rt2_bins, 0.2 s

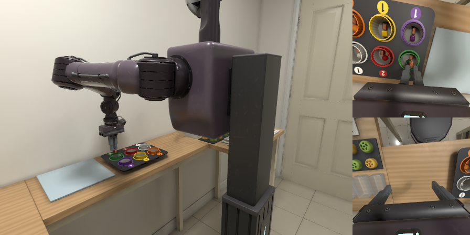R 445 -300 142, 0 1 -100, 3 100 1, 110. L 529 120 84, 0 1 -100, -3 100 1, 9. Base. Camera -316 565 442, 66 -71 -23, -74 -68 -2

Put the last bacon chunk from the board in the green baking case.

0 128 128 128 128 128 128 1 123 120 124 128 128 119 237 128 128 128
